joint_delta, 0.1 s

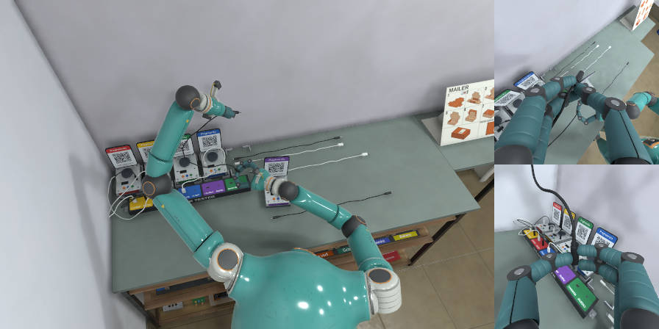R joints 78 11 -47 100 -150 44 -82, 476 277 259, 39 90 -20, 90 -33 29, 5, tips 0 -13 130, 12 9 131, -12 9 130. L joints 116 83 -41 81 -75 97 -76, 535 304 519, 54 -38 -75, -42 -89 15, 0, tips 0 4 145, 12 -9 147, -12 -1 145. Torso joints 436. Base. Camera -308 91 1388, 58 11 -80, 17 -99 -1

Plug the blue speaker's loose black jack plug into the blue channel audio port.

R521511482493507518482495t500506497i500496498m500495497 L463500470527466494436501t500481489i500517492m500512494 B500500500
